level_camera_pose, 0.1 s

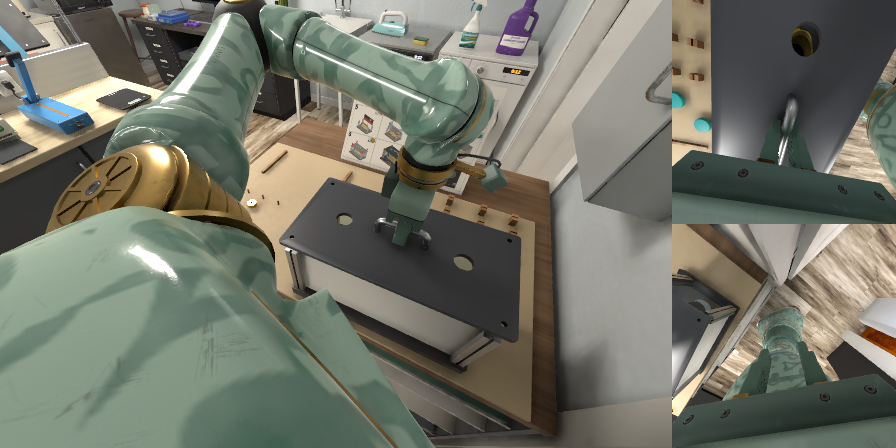R 242 224 -66, 0 100 -1, 39 0 -92, 38. L 110 335 266, -2 100 -2, -44 -2 -90, 12. Base. Head 57 49. Camera 1411, 0 76 65, 100 0 0
R561556233500600499539500408038 L527584317498600498456498410012 B500500500 E500500

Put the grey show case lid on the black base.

L528585316497600498456497410000 E499500
